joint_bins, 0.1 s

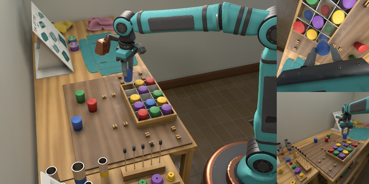R joints 17 4 97 0 78 7, 674 -184 137, 0 0 -100, 39 92 0, 42. Camera 538 885 827, 7 -80 -60, -100 -8 -1

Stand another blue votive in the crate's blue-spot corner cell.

128 128 132 128 123 128 90
